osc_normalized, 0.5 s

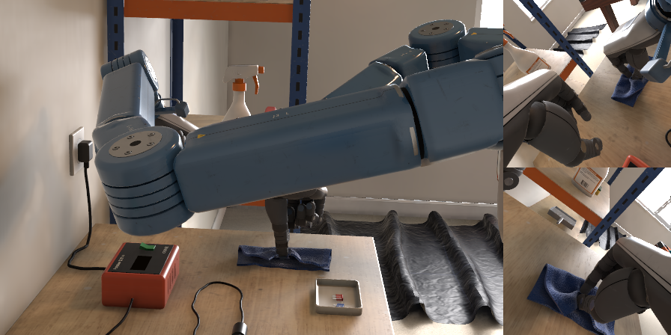R 661 79 31, 7 -9 -99, 64 -76 12, 0, tips 22 59 175, 23 81 177, 10 64 89, -14 61 79, -31 59 72. L 771 245 133, 0 -1 -100, -26 97 0, 21, tips 22 -37 177, 21 -96 178, 9 -62 106, -14 -57 94, -30 -55 84. Camera -475 1171 589, 73 -64 -24, -66 -75 3

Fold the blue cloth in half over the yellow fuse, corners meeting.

[0.052, 0.118, 0.015, 0.000, 0.000, 0.000, 1.00, 0.000, 0.000, 0.000, 0.000, 0.000, 0.000, 0.000, 0.000, 0.000, 0.000, 0.000, 0.000, 0.000, 0.000, 0.000, 0.000, 0.000, 0.000, 0.000, 0.000, 0.000, 0.69, 0.000, 0.000, 0.000, 0.000, 0.000, 0.000, 0.000, 0.000, 0.000, 0.000, 0.000, 0.000, 0.000, 0.000, 0.000]
